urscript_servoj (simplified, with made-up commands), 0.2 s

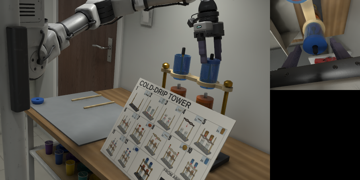R joints -12 110 81 75 64 90 32, 736 -326 365, -5 -26 -97, 99 -17 0, 75. Torso joints 681. Base. Camera -218 -710 548, 77 56 -30, 60 -79 8
servoj([-0.2140, 1.9189, 1.4203, 1.3135, 1.1201, 1.5742, 0.5641])
rq_move(80)
set_torso([0.681])
set_base([0.000, 0.000, 0.0000])

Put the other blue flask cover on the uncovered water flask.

servoj([-0.2046, 1.9450, 1.4033, 1.2773, 1.1026, 1.6075, 0.5737])
